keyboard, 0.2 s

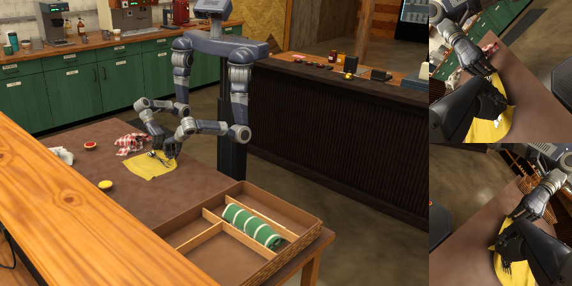R -294 925 1826, -5 99 -9, 76 -2 -65, 0, tips 17 46 122, 21 57 126, 4 51 124, -13 47 122, -28 50 109. L -201 926 1725, -8 100 -4, 70 2 -72, 0, tips 16 -40 124, 21 -52 126, 4 -47 124, -12 -46 122, -28 -49 109. Base. Camera 964, 0 44 90, 100 0 0

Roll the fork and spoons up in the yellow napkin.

-
